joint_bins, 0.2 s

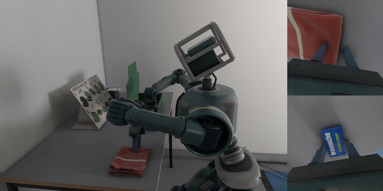R joints 112 72 -116 135 91 -82 75, 318 -267 20, 1 0 -100, -23 -97 -1, 53. L joints 106 6 -107 104 102 -83 88, 355 -4 19, 2 20 -98, -10 -97 -20, 49. Torso joints 258. Base. Camera 124 941 600, 18 -94 -30, -98 -17 -5

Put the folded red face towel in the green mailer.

128 128 128 128 128 128 128 109 129 126 128 127 129 124 128 96 128 128 128 128
